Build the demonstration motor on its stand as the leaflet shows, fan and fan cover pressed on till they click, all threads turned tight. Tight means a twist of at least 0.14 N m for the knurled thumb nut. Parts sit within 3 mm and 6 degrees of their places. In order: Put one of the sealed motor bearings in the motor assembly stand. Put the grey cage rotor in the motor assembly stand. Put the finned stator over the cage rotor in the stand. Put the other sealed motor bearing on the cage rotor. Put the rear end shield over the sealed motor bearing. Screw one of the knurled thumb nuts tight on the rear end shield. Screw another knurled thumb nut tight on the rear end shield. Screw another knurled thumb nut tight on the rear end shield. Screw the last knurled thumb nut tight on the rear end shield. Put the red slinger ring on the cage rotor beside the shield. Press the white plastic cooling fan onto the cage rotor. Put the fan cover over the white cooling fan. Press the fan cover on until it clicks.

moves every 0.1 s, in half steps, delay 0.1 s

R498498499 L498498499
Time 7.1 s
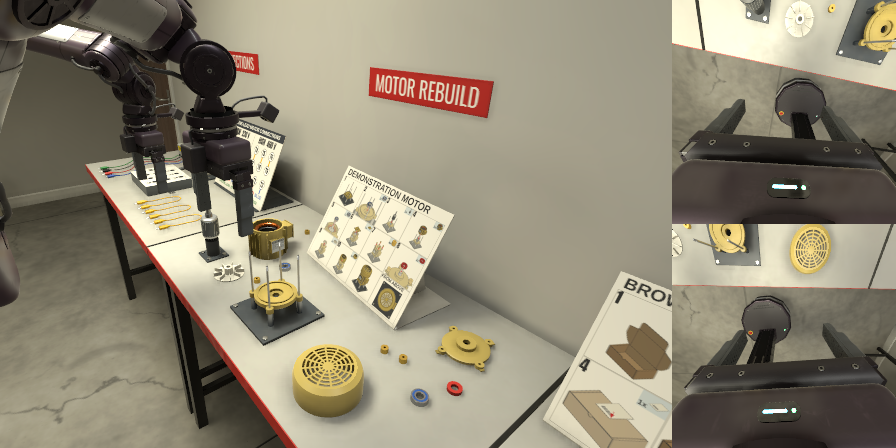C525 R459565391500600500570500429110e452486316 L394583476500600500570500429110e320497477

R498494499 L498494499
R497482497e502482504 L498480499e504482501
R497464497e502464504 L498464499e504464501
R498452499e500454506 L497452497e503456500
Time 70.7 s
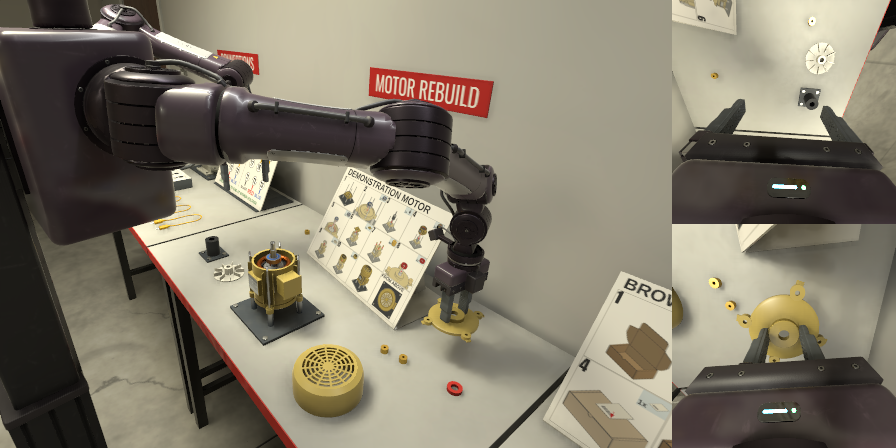C525 R563632423500600500584500554043e522529372 L439599524500600500422500438110e370500522

R385438504500510503500e497472449 Le508500499
R381446502500510503500e496478465 Le508502499
R378450505499510502500e498486475
R378450513499510502500e499490492
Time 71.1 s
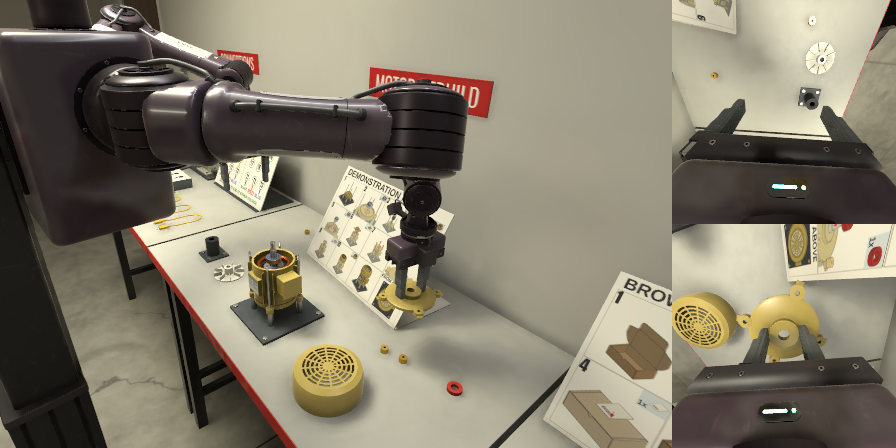C525 R538619424500600501588500548043e522522358 L439599524500600500422500438110e370500522

R380450522499510502500e502480515
R380450531500510503500e504458538
R381450536500510503500e503444558
R384450542499510502500e498438578
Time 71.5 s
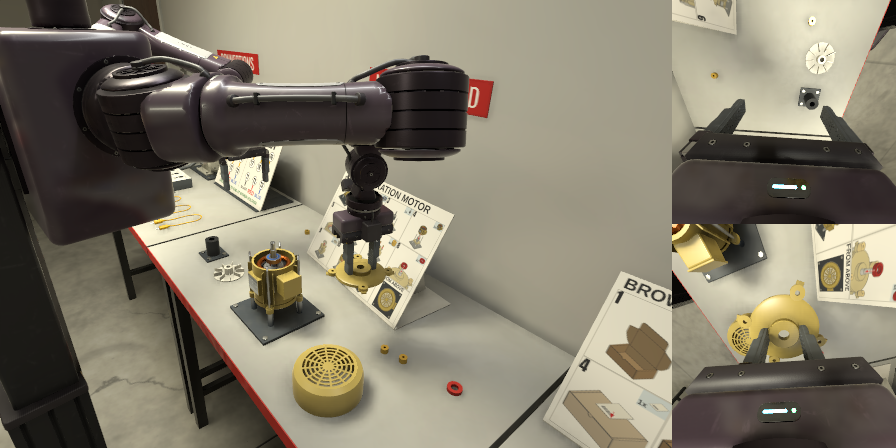C525 R512608429500600501591500541043e522517358 L439599524500600500422500438110e370500522

R387452547499510502500e492442591
R389452554499510502500e485444599
R391456558499510502500e476444604
R391468561502510501500e465452607
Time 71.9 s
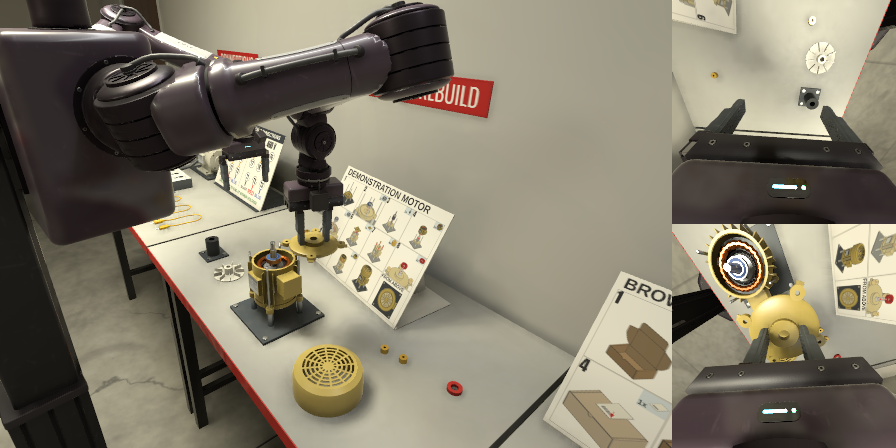C525 R487598440500600500594500534043e520504376 L439599524500600500422500438110e370500522

R393484558502510501500e460474606
R415506545500508500500
R449530528
R478532510502502501500
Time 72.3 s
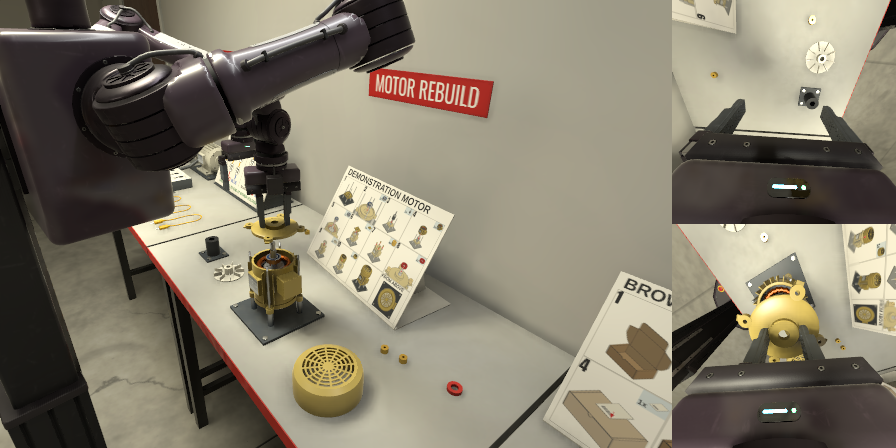C525 R467597452500600500596500528043e512498399 L438600525500600500422500438110e370500522

R496516499
hold
hold
hold
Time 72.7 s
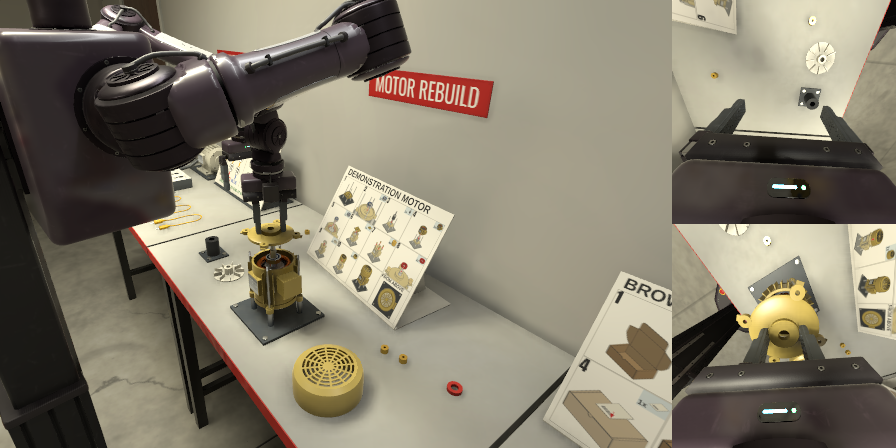C525 R466600453499600500596501527043e511501403 L439599524500600500422500438110e370500522

hold
hold
R504498498
hold
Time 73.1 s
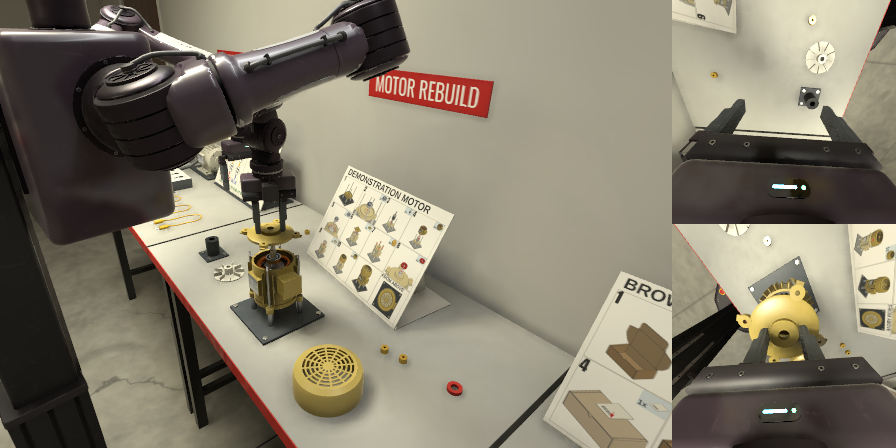C525 R466600453499600500596500527043e511501403 L438600525500600500422500438110e370500522

hold
hold
hold
R500510497
R500522497500502500500
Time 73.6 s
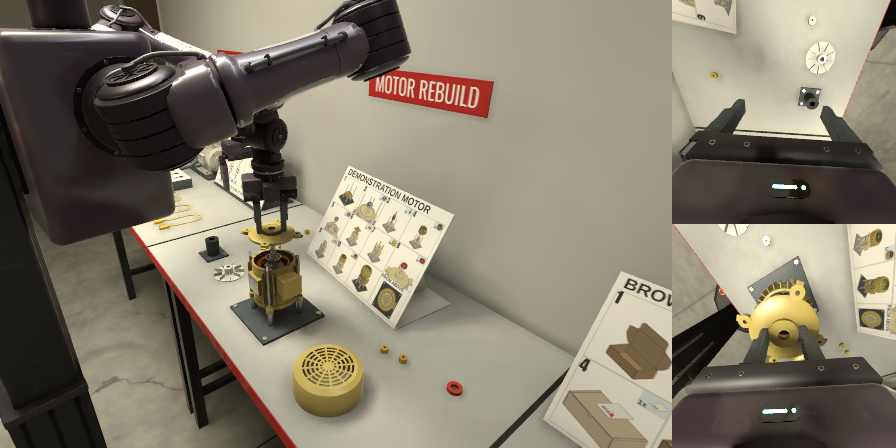C525 R466600453499600500596500527043e512501403 L438600524500600500422500438110e370500522

R500528497
R498530499
R498530499
R500530497
